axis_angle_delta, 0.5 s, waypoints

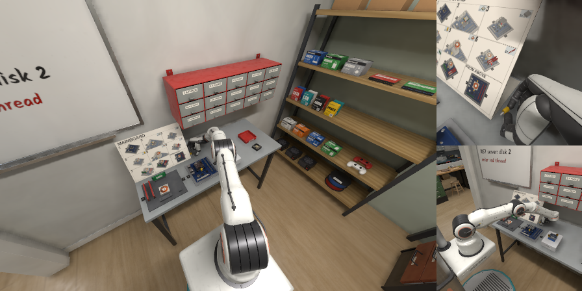R 823 -127 -9, -8 41 -91, 97 26 3, 2, tips 24 48 155, 26 81 157, 9 62 97, -14 58 86, -30 57 77. Base. Camera 13 112 881, 61 -37 -70, -52 -85 0

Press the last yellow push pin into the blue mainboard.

position: -0.5 -1.1 0.1; rotation: 0.20 -0.30 -0.93 0.4; gripper: 0.0; thumb: 0.0 0.3 -0.1; index: 0.0 -0.3 -0.1; middle: 0.0 0.0 0.0; ring: 0.0 0.0 0.0; little: 0.1 0.0 0.0
base: 0.0 0.0 0.0
